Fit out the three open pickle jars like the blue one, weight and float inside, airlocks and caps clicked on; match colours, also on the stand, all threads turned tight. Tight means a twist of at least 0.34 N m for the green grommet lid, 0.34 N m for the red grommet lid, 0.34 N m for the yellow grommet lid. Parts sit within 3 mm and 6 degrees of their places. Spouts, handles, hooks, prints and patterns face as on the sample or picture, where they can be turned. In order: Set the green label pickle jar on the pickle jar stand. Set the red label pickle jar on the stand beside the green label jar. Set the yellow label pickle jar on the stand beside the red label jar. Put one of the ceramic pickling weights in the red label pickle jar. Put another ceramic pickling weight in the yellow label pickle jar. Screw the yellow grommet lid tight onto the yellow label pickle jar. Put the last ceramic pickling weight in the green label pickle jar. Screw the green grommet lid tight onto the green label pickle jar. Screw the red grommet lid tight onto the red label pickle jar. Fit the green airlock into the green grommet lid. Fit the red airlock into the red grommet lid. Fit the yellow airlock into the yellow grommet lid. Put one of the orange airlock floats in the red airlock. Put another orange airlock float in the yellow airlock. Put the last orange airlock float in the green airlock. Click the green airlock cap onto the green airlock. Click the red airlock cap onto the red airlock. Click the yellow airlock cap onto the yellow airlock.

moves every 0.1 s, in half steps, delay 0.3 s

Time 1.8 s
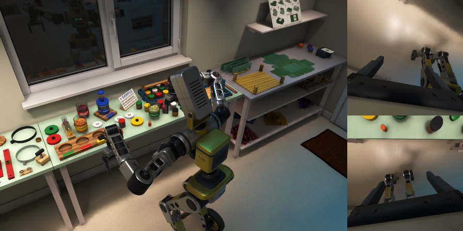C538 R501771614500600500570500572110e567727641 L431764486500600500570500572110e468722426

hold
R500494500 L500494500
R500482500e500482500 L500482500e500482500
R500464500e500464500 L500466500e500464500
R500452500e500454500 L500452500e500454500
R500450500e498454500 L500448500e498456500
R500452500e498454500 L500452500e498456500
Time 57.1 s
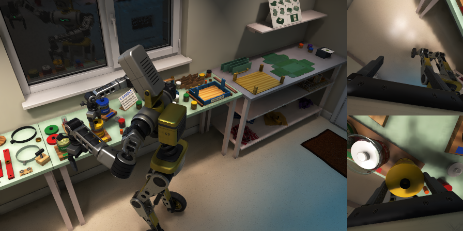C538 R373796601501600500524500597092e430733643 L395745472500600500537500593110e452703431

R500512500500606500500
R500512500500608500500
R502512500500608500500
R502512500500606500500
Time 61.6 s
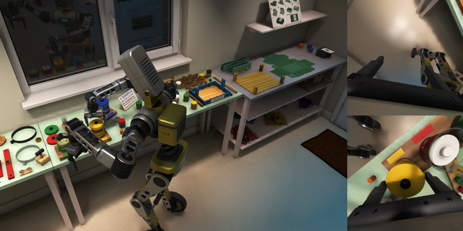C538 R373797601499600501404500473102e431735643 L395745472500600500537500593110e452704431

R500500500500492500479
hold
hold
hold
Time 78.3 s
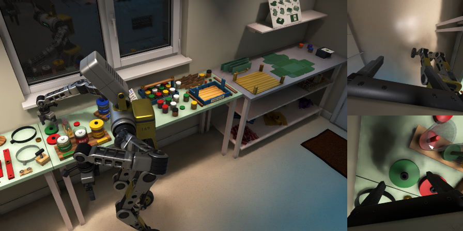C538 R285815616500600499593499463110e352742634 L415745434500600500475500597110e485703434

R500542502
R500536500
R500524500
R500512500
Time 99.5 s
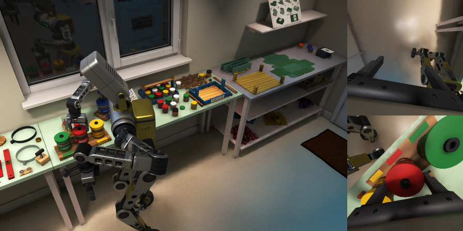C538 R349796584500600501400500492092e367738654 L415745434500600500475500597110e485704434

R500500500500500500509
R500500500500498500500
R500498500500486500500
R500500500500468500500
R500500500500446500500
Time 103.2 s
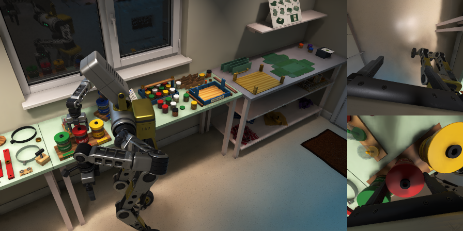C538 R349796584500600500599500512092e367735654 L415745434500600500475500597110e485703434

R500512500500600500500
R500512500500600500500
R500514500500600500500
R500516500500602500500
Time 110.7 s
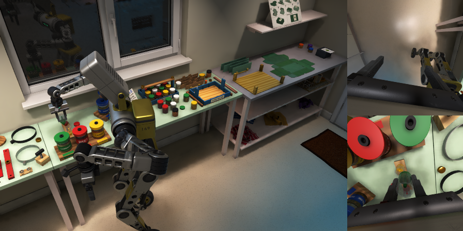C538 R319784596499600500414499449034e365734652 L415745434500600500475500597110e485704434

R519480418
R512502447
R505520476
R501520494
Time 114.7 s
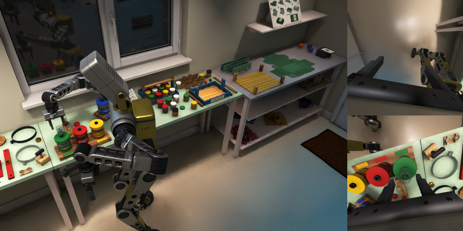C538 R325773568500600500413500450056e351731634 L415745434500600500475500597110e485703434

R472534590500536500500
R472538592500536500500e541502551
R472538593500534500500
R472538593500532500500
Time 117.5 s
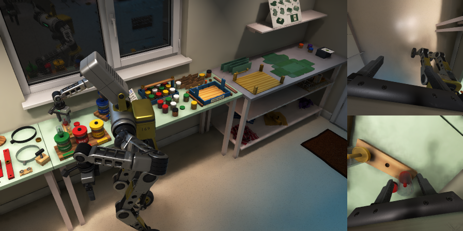C538 R307813627500600500403500524062e371741656 L415745434500600500475500597110e485704434

R500500500500500500460
R500500500500500500460
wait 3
R500500500500500500460
hold
R500498500
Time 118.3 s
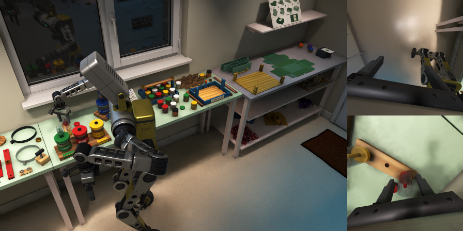C538 R307814627500600500403500524041e371741656 L415745434500600500475500597110e485704434

R500488500
R500474498
R505458494500496500500
R511444489500490500500
R527434473500484500500e515474514
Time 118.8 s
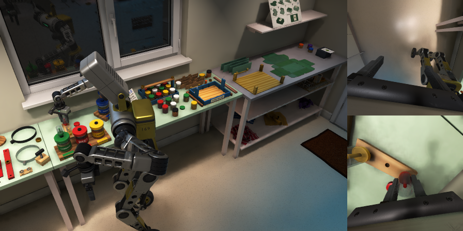C538 R307813627500600500403500524034e371741657 L415745434500600500475500597110e485704434

R545432455500480500500
R557436442500478500500
R561444436500478498500
R563450434500478498500
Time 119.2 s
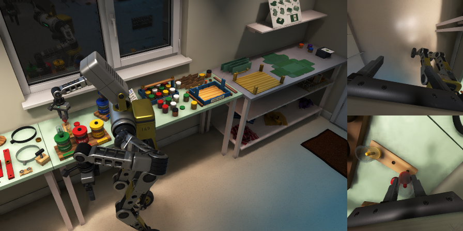C538 R310802624500600500402500518034e373737659 L414745434500600500475500597110e485704434

R566452433500478500500
R568456431500478500500
R568458431500478498500
R568460429498478498500
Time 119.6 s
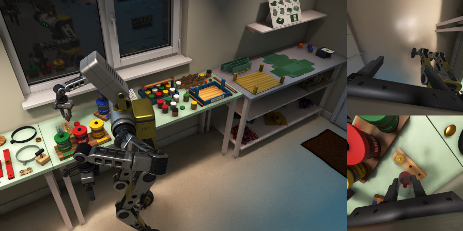C538 R323789611500600501400500501034e375734661 L415745434500600500475500597110e485703434

R568462429498480498500
R563468434500482498500e466490476
R552480445500484498500e467486474
R532502465500488500500e481498486
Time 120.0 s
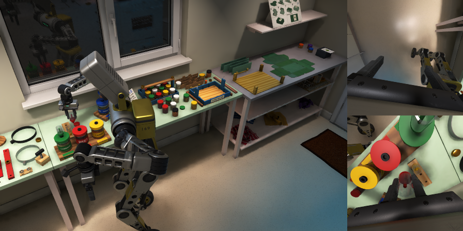C538 R338780596499600501401499485034e373732659 L415745434500600500475500597110e485703434

R514518485
R504518496
R502512498
hold
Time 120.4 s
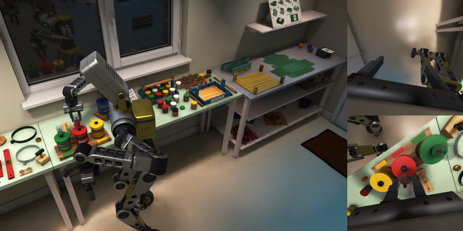C538 R349776585499600501404500473034e367731654 L415745434500600500475500597110e485704434

hold
hold
R498508500
R498516498
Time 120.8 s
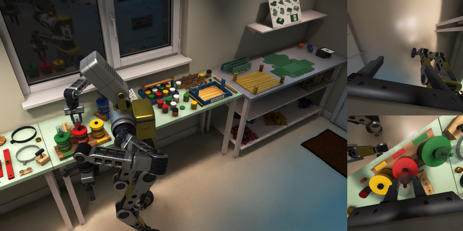C538 R349778584500600501404500473034e366732654 L415745434500600500475500597110e485704434

R500522498
R500526498
R500526500
R500526500
R500524500
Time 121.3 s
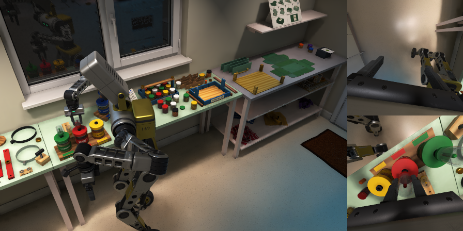C538 R349781584500600501404500473034e366733653 L415745434500600500475500597110e485704434

R498530500
R498532500
hold
R500524500
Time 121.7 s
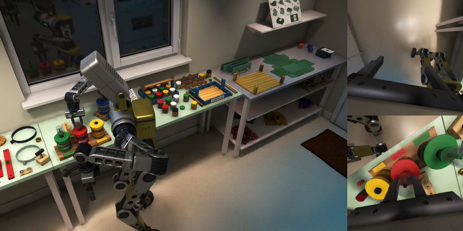C538 R349784584500600501404500473034e367734654 L415745434500600500475500597110e485703434

R500514500
R500504500
R500496500
R498494500
hold
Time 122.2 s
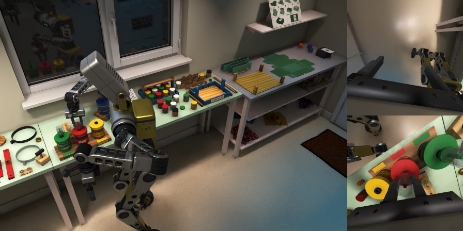C538 R349784584500600501404500473034e367734654 L415745434500600500475500597110e485704434

hold
hold
R500494500500500500522
hold
hold
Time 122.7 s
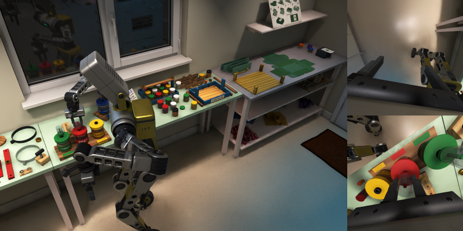C538 R349784584500600501404500473034e367734654 L415745434500600500475500597110e485704434

hold
R500494500
R500482500
R500462500
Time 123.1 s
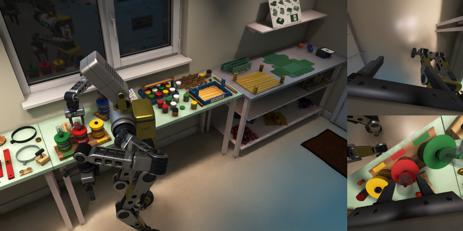C538 R349783584500600500404500473056e367734654 L415745434500600500475500597110e485703434

R502442500
R499440508
R495460524500504500500
R489492547500506500500
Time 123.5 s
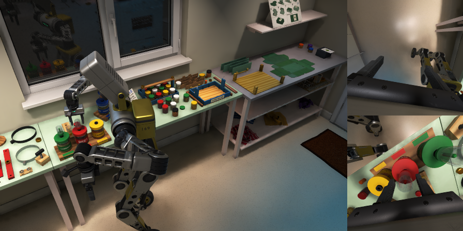C538 R349779584500600500404500473056e366733653 L415745434500600500475500597110e485704434

R483524569500506500500
R472546575500508500506
R456560568500508500500
R439564546500508500500
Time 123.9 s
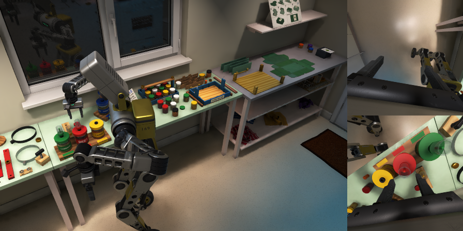C538 R348771589500600500403500475056e370730656 L415745434500600500475500597110e485704434

R421562520500508500500
R418558499502508500500e455512471
R427558490502506500500e453512467
R447550490500504502500e469518474
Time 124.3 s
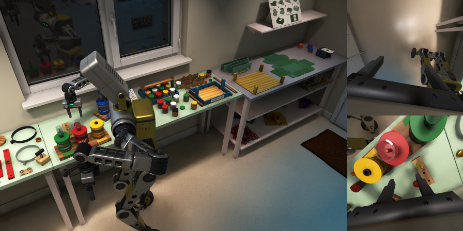C538 R339782603500600500402500481056e379732663 L415745434500600500475500597110e485704434

R475542493e485518486
R492530497e496512496
R500516498e500504500
R500506498
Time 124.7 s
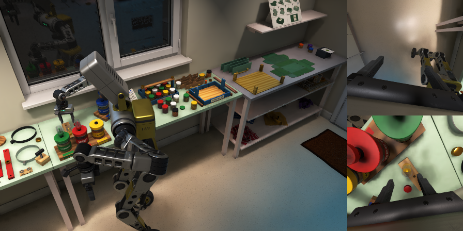C538 R324794602501600500401501485062e371736657 L414745434500600500475500597110e485703434

hold
hold
hold
R502508498
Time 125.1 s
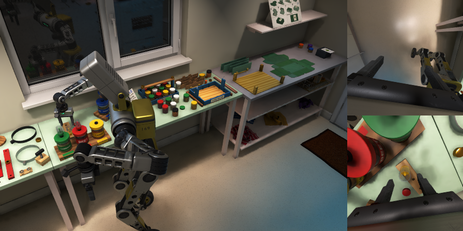C538 R323799602500600500401500486062e370737656 L415745434500600500475500597110e485704434

R502518498
R502536500
R500548500
R500550500
R500546500
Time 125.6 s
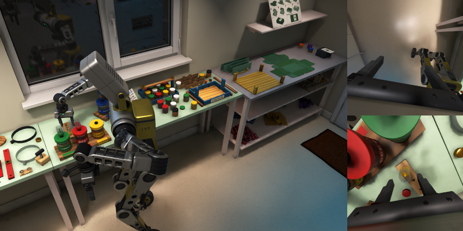C538 R323801602500600500401500486062e370738656 L415745434500600500475500597110e485704434

R500534500
R500522500
R500510500
hold
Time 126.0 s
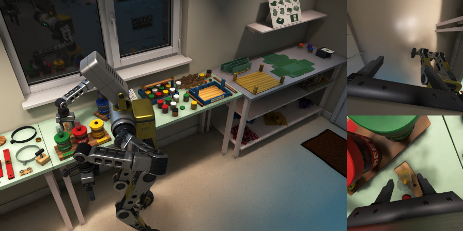C538 R323811602500600500401500486062e369741655 L415745434500600500475500597110e485704434

hold
R500500500500500500460
R500500500500500500460
R500500500500500500460
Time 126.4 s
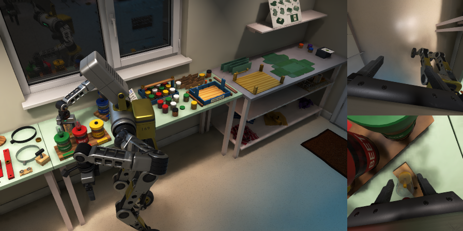C538 R323814602500600500401500486062e369742655 L415745434500600500475500597110e485704434

R500500500500500500466
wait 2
R500494500
R500484500
R496472502500502500500
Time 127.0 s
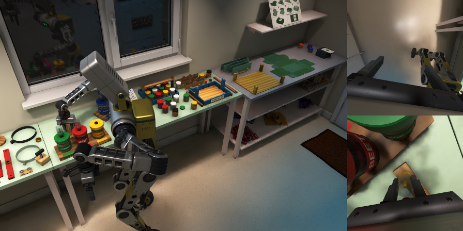C538 R323814602500600500401500486034e369742655 L415745434500600500475500597110e485704434

R489462507500504500500
R472454517500506500500
R448450531500508500500
R433450539500510500500
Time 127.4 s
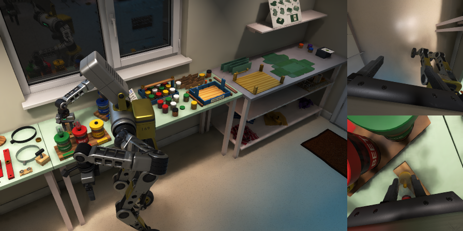C538 R323810602500600500401500486034e369741655 L415745434500600500475500597110e485704434

R427450542500512500500
R425452544502512500500
R425452544502512500500
R431458541500512502500
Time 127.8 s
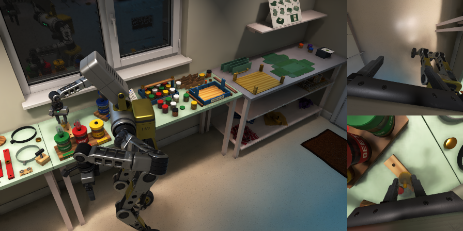C538 R311799609500600500400500493034e368738654 L415745434500600500475500597110e485704434

R440464536500510502500
R451472529502506500500
R464480520502504500500
R479488512
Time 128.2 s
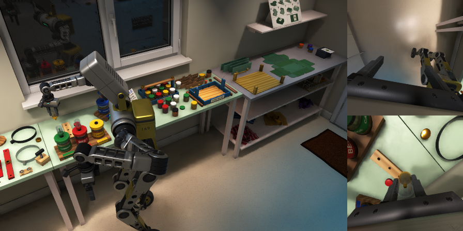C538 R296789618500600500400500502034e362736649 L415745434500600500475500597110e485704434

hold
hold
R500500500500502500500
hold
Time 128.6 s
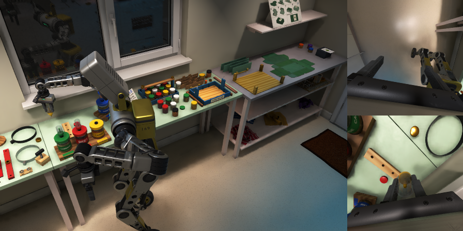C538 R289785622500600500400500504034e358734644 L415745434500600500475500597110e485704434

hold
B498500500
B491500502
B482500505
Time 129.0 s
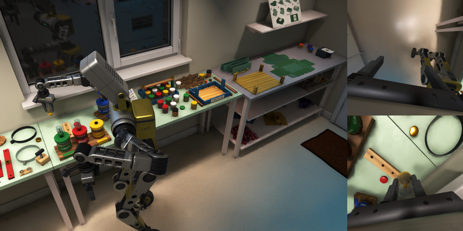C538 R289785622500600501400500505034e358734644 L415745434500600500475500597110e485704434

B472500508
B463500510
B455499512
B448499514
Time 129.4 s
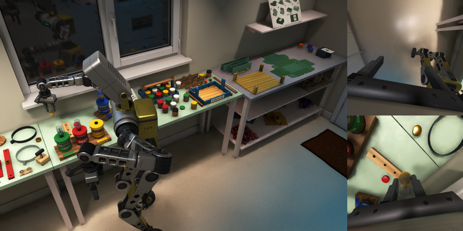C538 R293785622500600501400500504034e360734644 L420745435500600500474500597110e490704435

B442499516
B437499517
B434499518
B431499519
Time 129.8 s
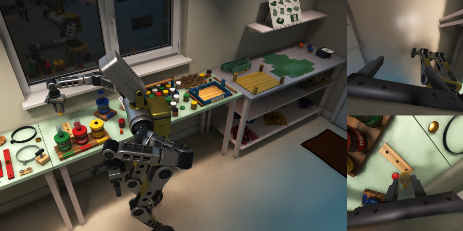C538 R310785621500600501400500501034e375734646 L444745440500600500471500596110e511704442

B430499519
B431499519
B433499518
B436499518
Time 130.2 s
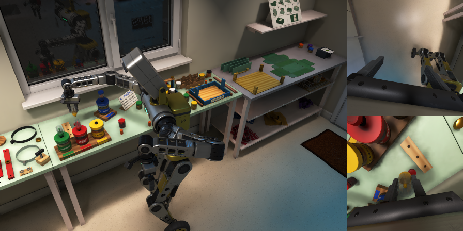C538 R334785622500600501400500495034e397734650 L478745448500600500465500594110e544704454

B441499517
B446499515
B453499512
B460499511
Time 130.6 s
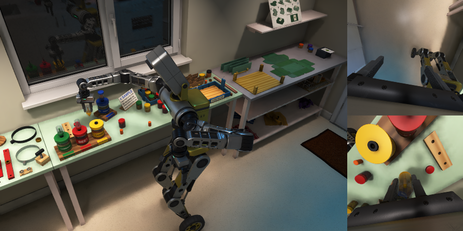C538 R358785624500600501401500489034e420734656 L511745458500600500460500592110e577704468

B469500509
B478500506
B488500503
hold
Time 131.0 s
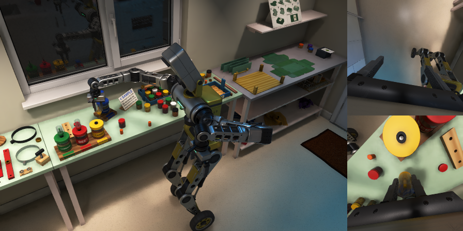C538 R374785626500600500401500486034e435734660 L533745466500600500457500590110e601704479

hold
hold
hold
hold
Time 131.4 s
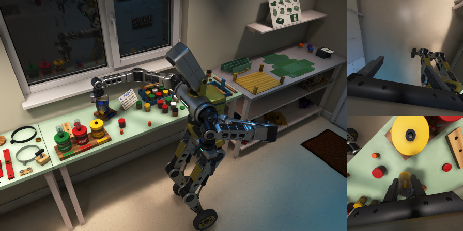C538 R378785626500600500401500485034e440734662 L538745468500600500456500590110e608704482

R499496490500498500500
R496488479500494500500
R492478461500488500500
R488472442500484500500
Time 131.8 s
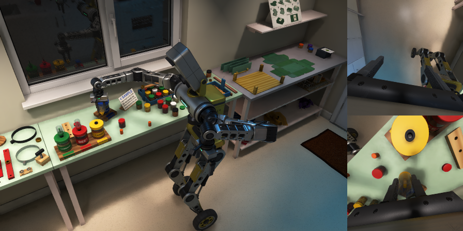C538 R377785626500600501401500485034e440734662 L538745468500600500456500590110e607704482

R486466426500480500500
R485462418500478500500
R486470424500478500500
R489484436500482502500
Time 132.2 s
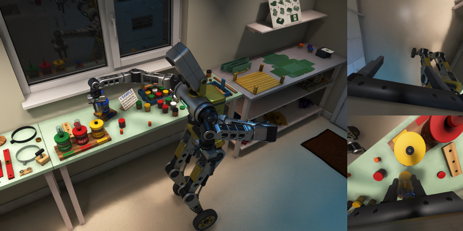C538 R376780616500600500403500475034e437733655 L538745468500600500456500590110e607704482

R494504465500490502500
R497518488500496500500
R498518500
R500510500
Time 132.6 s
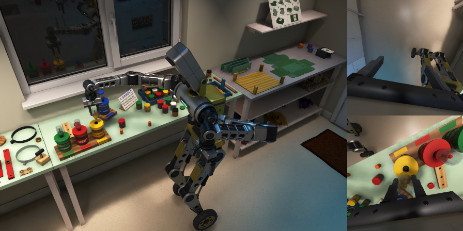C538 R373775601500600500408500462034e433730641 L538745468500600500456500590110e607704482

hold
hold
hold
R500510500
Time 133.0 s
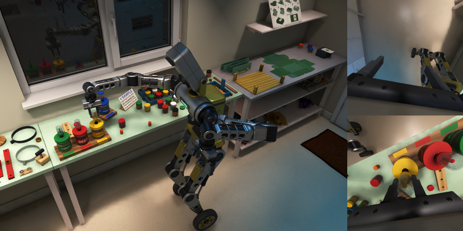C538 R373778601500600500408500461034e433731639 L538745468500600500456500590110e607704482

R500520500
R498526500
R498528500
R500530500
R500530500
